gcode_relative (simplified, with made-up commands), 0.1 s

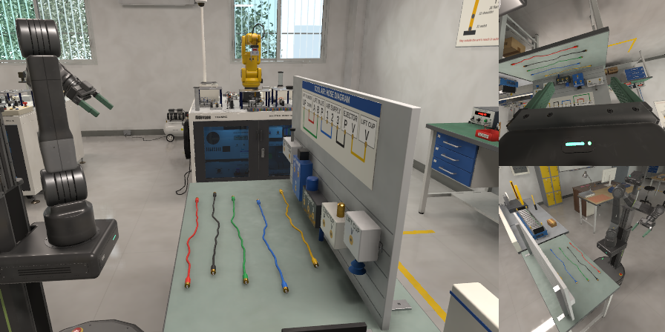R 111 307 368, 75 -7 -66, 16 98 7, 110. Base. Camera 546 -1083 570, 9 95 -31, 100 -9 0

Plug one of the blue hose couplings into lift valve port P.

G91 G1 X-0.1 Y0.2 Z-4.6
